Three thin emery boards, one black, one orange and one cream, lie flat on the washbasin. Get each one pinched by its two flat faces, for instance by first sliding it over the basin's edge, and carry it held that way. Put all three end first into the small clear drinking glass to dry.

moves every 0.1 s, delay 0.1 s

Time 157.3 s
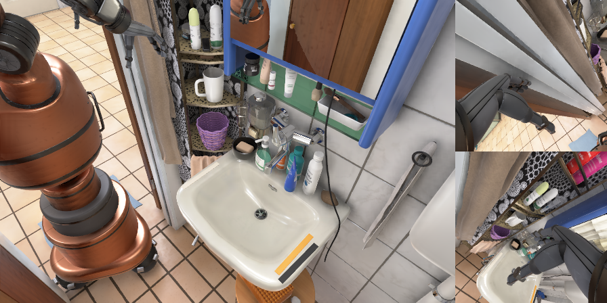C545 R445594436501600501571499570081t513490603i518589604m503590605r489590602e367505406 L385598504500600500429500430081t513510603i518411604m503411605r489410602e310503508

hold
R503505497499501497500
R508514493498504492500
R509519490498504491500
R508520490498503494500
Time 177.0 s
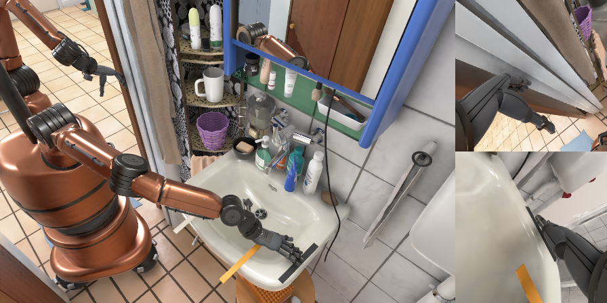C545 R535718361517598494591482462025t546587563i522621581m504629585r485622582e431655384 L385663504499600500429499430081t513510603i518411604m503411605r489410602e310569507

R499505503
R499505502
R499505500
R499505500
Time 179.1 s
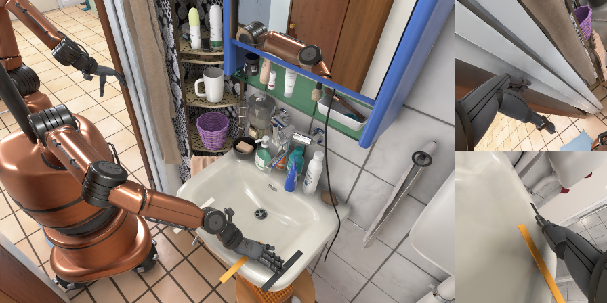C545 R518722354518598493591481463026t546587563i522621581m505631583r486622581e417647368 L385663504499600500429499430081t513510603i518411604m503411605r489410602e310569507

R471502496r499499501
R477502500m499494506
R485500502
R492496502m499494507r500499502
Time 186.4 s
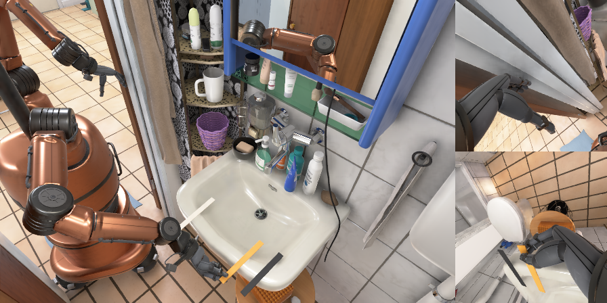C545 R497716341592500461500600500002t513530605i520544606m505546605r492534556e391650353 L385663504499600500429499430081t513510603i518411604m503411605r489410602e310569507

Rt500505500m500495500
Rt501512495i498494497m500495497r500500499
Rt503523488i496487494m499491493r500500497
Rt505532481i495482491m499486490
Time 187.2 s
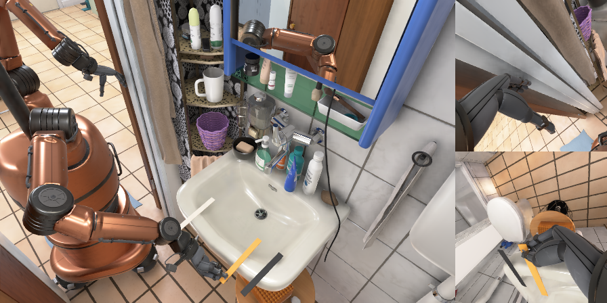C545 R497715341592500461500600501000t512534603i519543605m504543604r492534552e391649353 L385662503499600500429499430081t513510603i518411604m503411605r489410602e310568507

R500479500e500480500 L500479500e500480500
R500477500m500487492r500500498e500478500 L500478500e500478500
R500480500e500480500 L500480500e501479500
R500487500e500487500 L500487500e502485500
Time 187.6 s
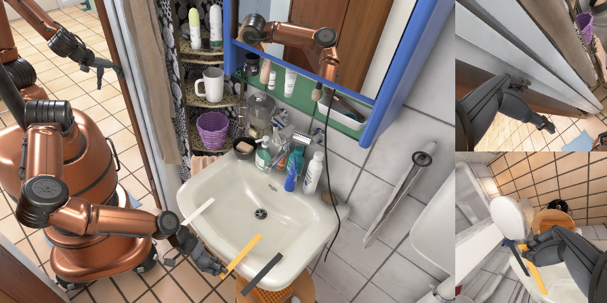C545 R497706341592500461500600500000t512534603i519543605m504543604r492534549e392640353 L385653503500600500429500430081t513510603i518411604m503411605r489410602e310559507

Rt504529483i495482490r500501498e500496500
hold
hold
hold
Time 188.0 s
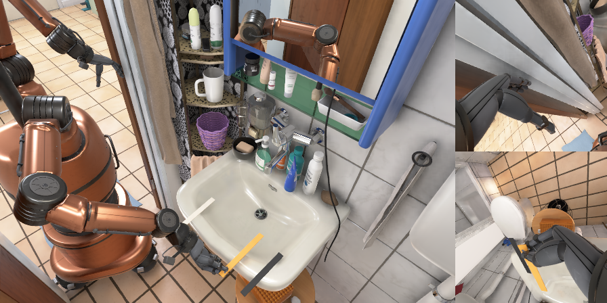C545 R498705341592500461500600501000t512534603i520542605m504543604r492535548e391639353 L386652503499600500429499430081t513510603i518411604m503411605r489410602e310558507

Ri495483491r500501499
R500496503499499499500
R500487509496496498500
R499475517492493497500
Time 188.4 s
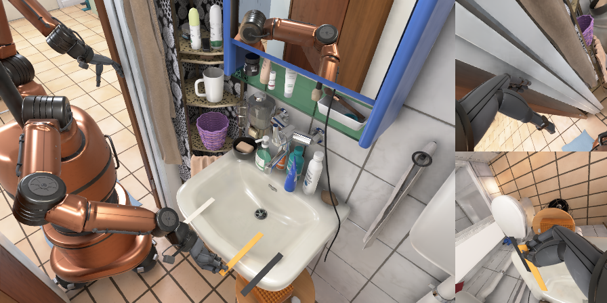C545 R497702342593498463502600498000t512534603i519542605m504543604r491536547e390638353 L386652503499600500429499430081t513510603i518411604m503411605r489410602e310558507

R499463527488489495500e490482497
R499458533485487493500
R499455537483486491500
R498457538483486489500
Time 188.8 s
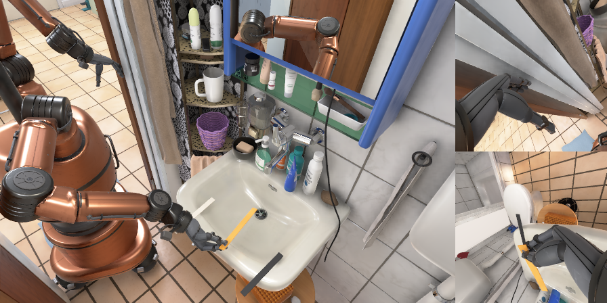C545 R497685356597483482513597478000t512534603i519542605m504543604r491536547e386632351 L386652503499600500429499430081t513510603i518411604m503411605r489410602e310557507

R498458540482486488500
R498460541482487487500e495499499
R498461542481487486500e499498500
R498462543481486485500
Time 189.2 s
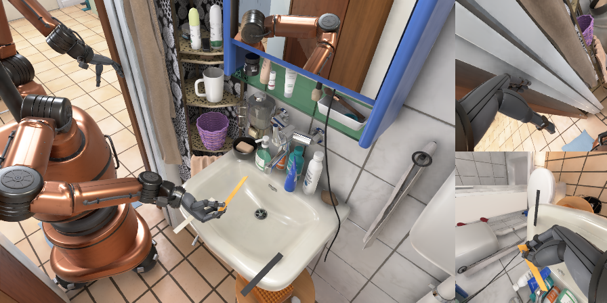C545 R496667375593464509537583458000t512534603i519542605m504543604r491536547e383630351 L385652503499600500429499430081t513510603i518411604m503411605r489410602e310558507

R498464544482486485500
R499466545482487484500
R500466546481488483500
R501468547482488483500e514502503
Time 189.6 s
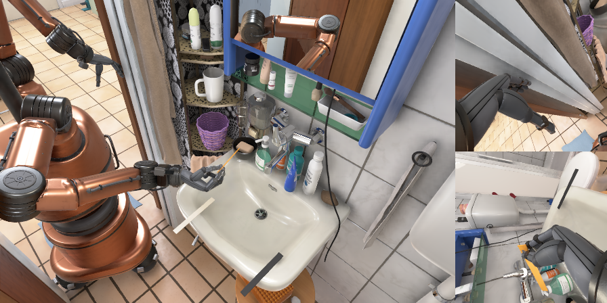C545 R494651395578450538563558448000t512534603i519542605m504543604r491536547e386632351 L385652503499600500429499430081t513510603i518411604m503411605r489410602e310557507

R502470549482488482500e519502505
R503472550482488481500e524505508
R504474551483489481500e527505510
R505477549485491482500e529505512
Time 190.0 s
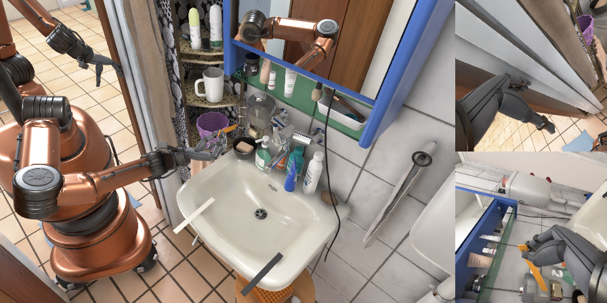C545 R495638418554445564583524450000t512534603i519542605m504543604r491536547e396633355 L385652503499600500429500430081t513510603i518411604m503411605r489410602e310558507

R506482544487493484500e527506512
R506487534490495486500e525505513
R505491524493496490500e518504510
R503495516496497494500e512504507
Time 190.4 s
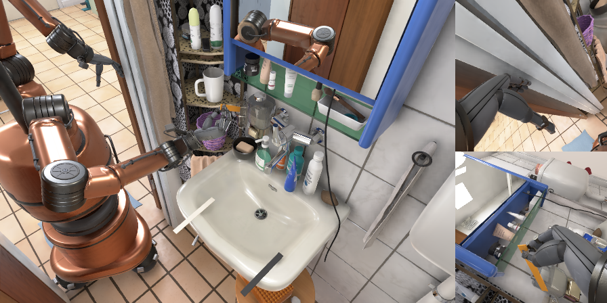C545 R496632434537446576589498455000t512534603i519542605m504543604r491536547e406635360 L386652503499600500429499430081t513510603i518411604m503411605r489410602e310557507

hold
hold
Rt505529483i495482490m500487492
R500499500
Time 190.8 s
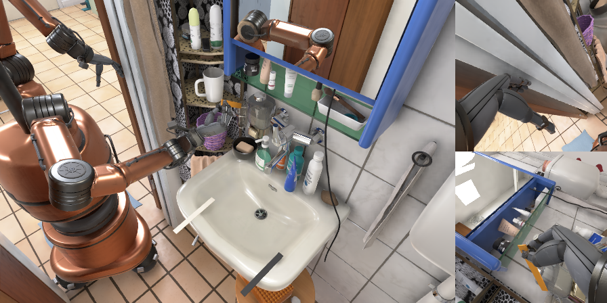C545 R497632436535446577590496456000t512534603i519542605m504543604r491536547e408636361 L385652503499600500429499430081t513510603i518411604m503411605r489410602e311557507

R501499502
R503501508500499501500
R507502514500498502500
R510502521500497504500
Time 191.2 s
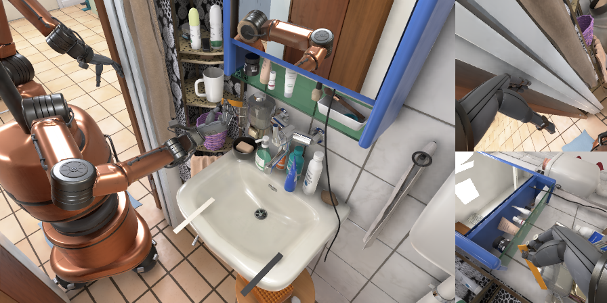C545 R498632439534447578591497458000t512534603i520542605m504543604r491536547e410637363 L385652503499600500429500430081t513510603i518411604m503411605r489410602e311557507

R512502525496498505500
R511499526490500506500
R509496525485501506500e512465513
R507494524483501506500
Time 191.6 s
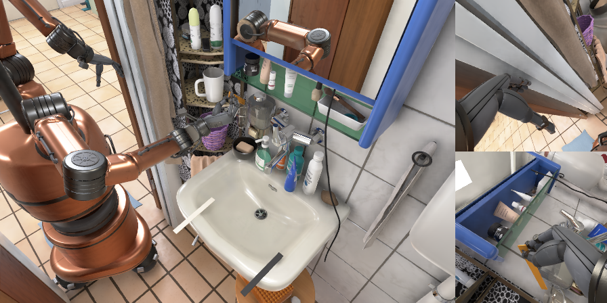C545 R503632450537460584591499459000t512534603i520542605m504543604r491536547e416629368 L386652503500600500429500430081t513510603i518411604m503411605r489410602e310558507

R507494523482501506500
R507494521482502506500
R507496520482502506500
R506499521481501506500
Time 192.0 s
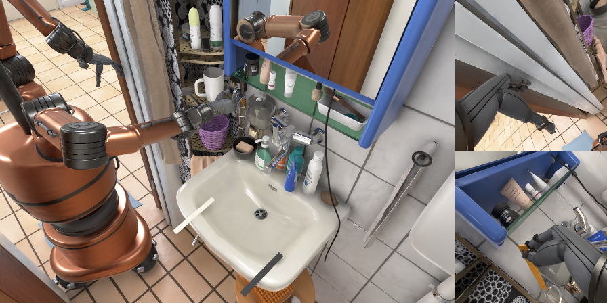C545 R506631460541487590591496458000t512534603i520542605m504543604r491536547e419611376 L386652503499600500429500430081t513510603i518411604m503411605r489410602e310558507

R506501522481501505500
R505505522482502504500
R505508521482502504500
R505510522482501505500
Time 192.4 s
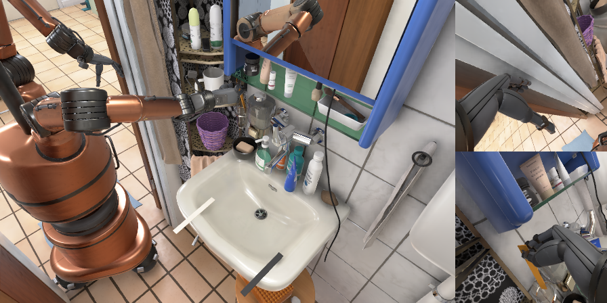C545 R508634469543515589590490458000t512534603i520542605m504543604r491536547e421597388 L386652503499600500429500430081t513510603i518411604m503411605r489410602e310558507

R506510521483500505500
R505510518485500504500
R504509514488500503500e506493517
R503507510491500502500i494481490m500488493e505498510
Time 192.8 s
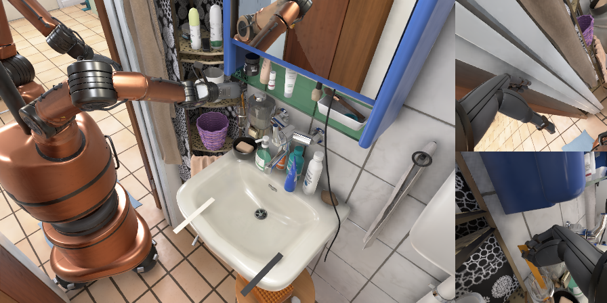C545 R510639477542536583591486461000t512534603i520542605m504543604r491536547e424591398 L386652504500600500429500430081t513510603i518411604m503411605r489410602e310558507

R502505506495500502500e504500506
R501502503498500501500e501500503 L499500500
Re500499501
hold
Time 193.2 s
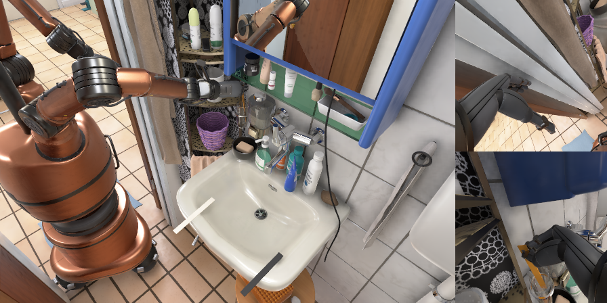C545 R511641479541541581591485462000t512534603i520541605m505543605r491536547e424591400 L385652504499600500429499430081t513510603i518411604m503411605r489410602e310558507

hold
Rt504519492i496488495m500492496e501502498
R500501500t501503499i499498499m500499499
R500501500t500498500i499502500m500502500e502506496
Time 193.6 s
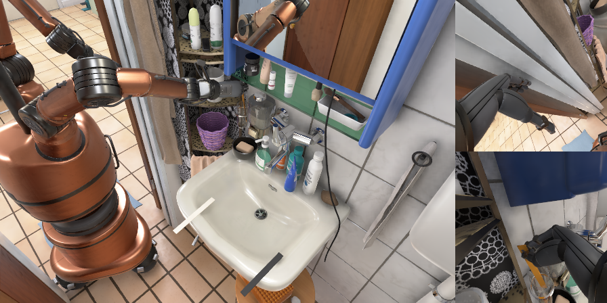C545 R511641479541541581591486462000t513532604i522541605m506543605r491536547e425592400 L385652503499600500429499430081t513510603i518411604m503411605r489410602e310557507

Rt499497499i498504500m499504500e501506495
R499496497501501500500t500494499i500510500m499508500r500499501
R497490494504500499500t500485500i501521500m500515501r500499504
R494488485512500496500t501487500i500520498r500498505
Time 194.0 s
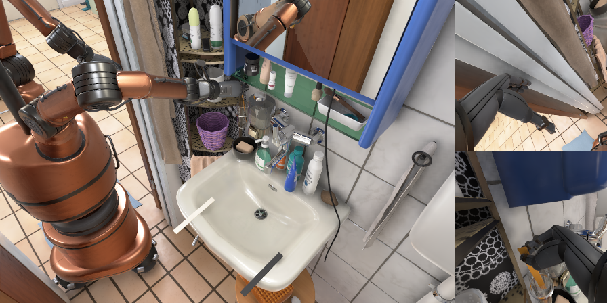C545 R511639478541539582591486461013t512525604i520549606m505552605r492535548e424593397 L385652504499600500429499430081t513510603i518411604m503411605r489410602e310558507

R492488475520500494500t500492500i500513499r500498505
R491489466527499494500t500499500i500503500r500499505
R490492459531500493500t500501501
R487503451527505495500m500501500
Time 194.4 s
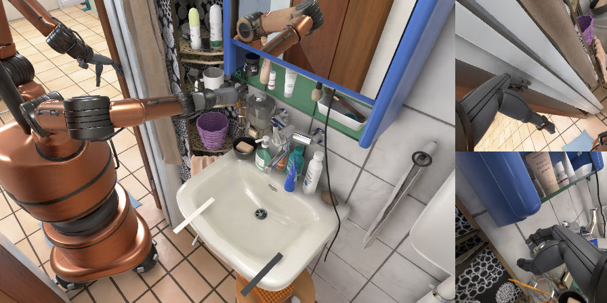C545 R507634464543504590590494457030t512518604i520561605m505560606r492533554e420611377 L385652503499600500429499430081t513510603i518411604m503411605r489410602e310558507

R483516446522510498500
R480523445519511502500e470537466
R481526446519509505500e468528472
R482527446518508507500r500500501
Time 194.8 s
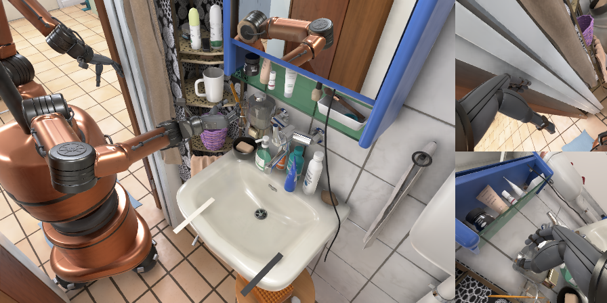C545 R500642440556479580583511445030t512518605i520560605m505561606r492533555e408627362 L385652503500600500429499430081t513510603i518411604m503411605r489410602e310557507

R482528447518507509500
R483528447518506511500
R484528447518505512500e460508484
R484529447517505513500e463495488
